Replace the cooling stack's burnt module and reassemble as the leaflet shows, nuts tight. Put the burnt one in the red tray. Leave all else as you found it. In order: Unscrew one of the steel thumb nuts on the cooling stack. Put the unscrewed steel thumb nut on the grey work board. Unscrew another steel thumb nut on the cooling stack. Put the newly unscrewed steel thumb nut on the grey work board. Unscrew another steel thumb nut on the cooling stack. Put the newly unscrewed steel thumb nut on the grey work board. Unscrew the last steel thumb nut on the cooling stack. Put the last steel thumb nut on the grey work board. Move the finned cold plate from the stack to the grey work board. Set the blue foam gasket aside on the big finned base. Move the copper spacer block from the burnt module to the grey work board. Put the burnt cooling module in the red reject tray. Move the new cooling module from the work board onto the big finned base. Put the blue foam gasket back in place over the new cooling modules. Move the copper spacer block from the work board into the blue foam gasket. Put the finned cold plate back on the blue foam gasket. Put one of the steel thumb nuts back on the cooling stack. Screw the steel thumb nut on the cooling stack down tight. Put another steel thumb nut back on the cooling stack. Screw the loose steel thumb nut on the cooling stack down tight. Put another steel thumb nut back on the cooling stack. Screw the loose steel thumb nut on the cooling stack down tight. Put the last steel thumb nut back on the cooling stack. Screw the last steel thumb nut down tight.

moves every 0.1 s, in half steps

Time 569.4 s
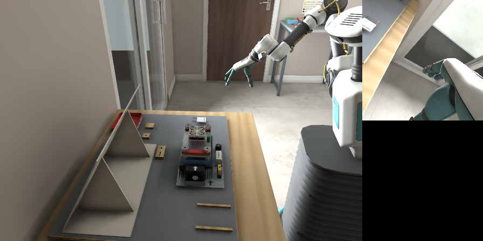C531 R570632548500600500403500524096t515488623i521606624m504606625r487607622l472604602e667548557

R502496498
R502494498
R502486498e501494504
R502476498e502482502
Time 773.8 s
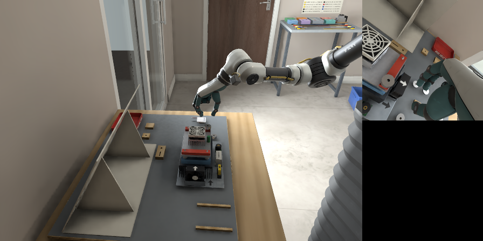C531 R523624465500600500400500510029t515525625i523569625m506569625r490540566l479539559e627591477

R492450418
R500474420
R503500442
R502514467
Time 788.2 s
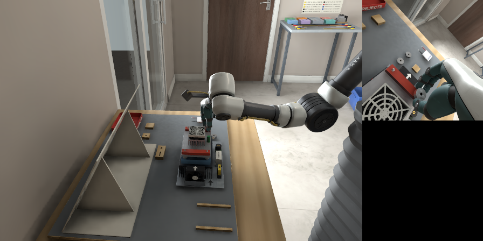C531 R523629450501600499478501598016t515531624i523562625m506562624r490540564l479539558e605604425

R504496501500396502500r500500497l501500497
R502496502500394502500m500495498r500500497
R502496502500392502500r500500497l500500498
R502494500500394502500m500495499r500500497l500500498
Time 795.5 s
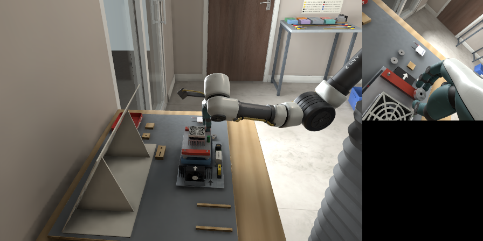C531 R523629451500600500503500600023t515527624i524565625m507566625r490540565l478540559e601601423

Rr500500501
hold
Rt500505500i500495500m500496500
R502496500500498500500
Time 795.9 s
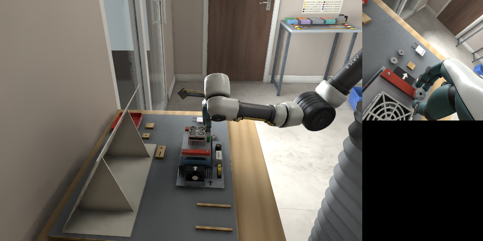C531 R523629451500600500503500600022t515528624i524565625m507566625r490540566l479540560e600601423

R502496500500496500500i499495500m500496500
R502496500500496500500t500501500i499499500m499500500
R502496500500486500500t501506498i499497499m500498499r500501499l500500499
R502496500500450500500t501512496i499495498m500496498r500500497l500500497
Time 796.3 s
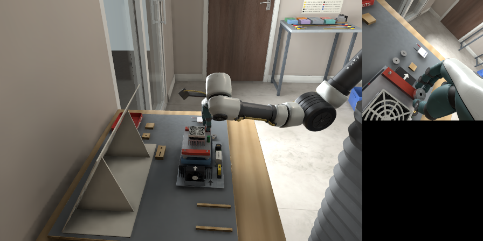C531 R523629451500600500493500600017t515530624i524562625m506563625r490540566l479540559e601602424

R502498500500416500500t501515496i499493498m500494498
R504496499500398502500t501514496r500500497
R504496499498394502500t500514496r500500497l501500498
R502496502500394500500r500500497l501500498
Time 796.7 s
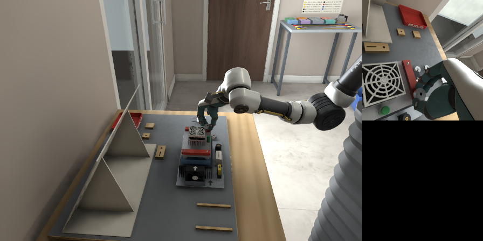C531 R523629451500600500429501570015t516532624i524561625m506562625r490540562l479540556e615608433

R502496500500396500500t499513496r500500497l500500498
R502496500500394502500t498513496r500500497l500500498
R502496500498392502500
R502496500498394500500r500501497l500501498
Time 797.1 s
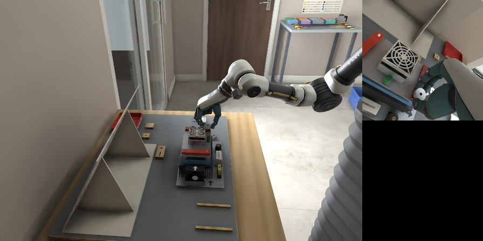C531 R523629451500600501400500502015t516532624i524561625m506562625r491540559l479540554e624604456

R502496500498396500500
R500498500498400500500
R500496500498406500500t497513496r499501499l500501499
R500496500498438500500
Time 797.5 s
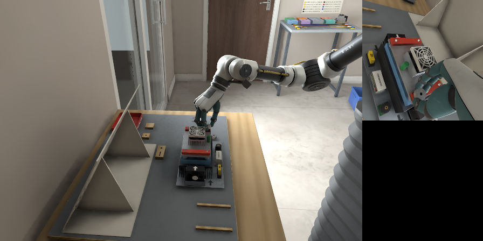C531 R523629451500600501418501443015t516532624i524561625m506563625r490541557l479541552e620592473

R500496498498474500500
Rr500502499l500501499
hold
Rt499510497i499496499m500495498
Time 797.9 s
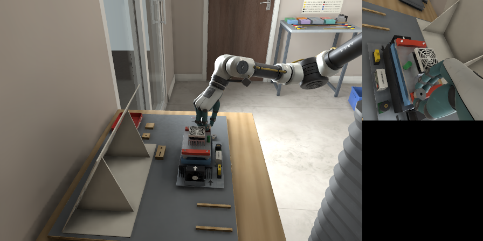C531 R523629451500600500425500434015t515532624i524561625m506563625r490543556l478542551e619591474

R500496500500502500500t500504499i500498499m500498499r500499500l500499500
R500496500500508500500t500499500i500501500m500501500l500499501
R500498500500538500500t500497500i500503500m500503500
R500498498502572500500m500503500
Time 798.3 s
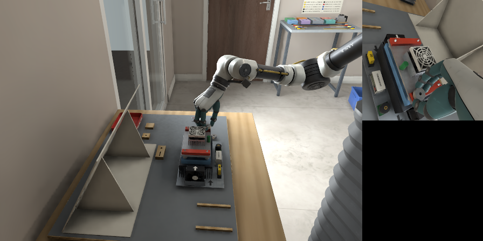C531 R523629451500600500418500443019t515530624i524563626m506564625r490542556l478541552e620592474

R502498498502594500500t500498500m500502500
R501496496500604500500
R501498496500608500500
R501498496502608500500i500502500r500500501l501500501
